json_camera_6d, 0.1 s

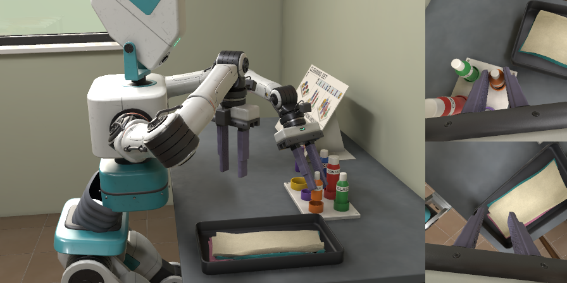R 51 67 1285, 2 95 32, 73 20 -65, 48. L 283 115 1412, 32 92 -20, -85 19 -49, 29. Base. Camera 654, -2 -95 -32
{"right": {"position": [0.051, 0.067, 1.285], "rotation": [0.681, -0.248, 0.689, 0.732, 0.200, -0.651], "gripper": 0.048}, "left": {"position": [0.283, 0.115, 1.412], "rotation": [0.416, -0.333, -0.847, -0.851, 0.188, -0.491], "gripper": 0.029}, "base": [0.000, 0.000, 0.000]}

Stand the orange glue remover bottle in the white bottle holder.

{"right": {"position": [0.051, 0.067, 1.285], "rotation": [0.681, -0.248, 0.689, 0.732, 0.200, -0.651], "gripper": 0.048}, "left": {"position": [0.284, 0.129, 1.418], "rotation": [0.416, -0.332, -0.846, -0.850, 0.188, -0.492], "gripper": 0.025}, "base": [0.000, 0.000, 0.000]}
